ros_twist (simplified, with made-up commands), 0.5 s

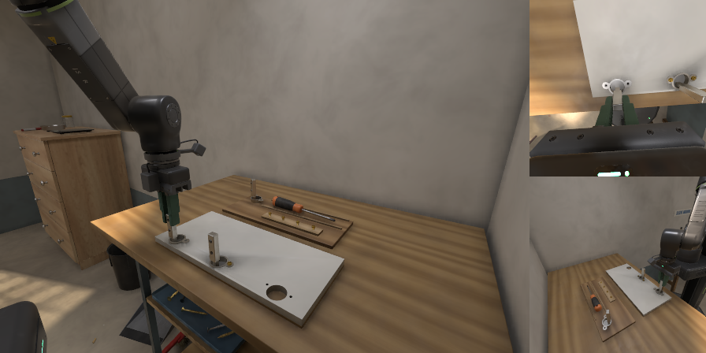R 399 194 879, 0 0 -100, 24 -97 0, 16. Base. Camera 248 -323 1120, 61 74 -28, 77 -64 -1

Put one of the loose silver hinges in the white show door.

twist: {linear: {x: -0.001, y: 0.000, z: -0.008}, angular: {x: -0.01, y: 0.00, z: 0.00}}
gripper: {position: 0.030}
cmd_vel: {linear: {x: 0.000, y: 0.000}, angular: {z: 0.000}}
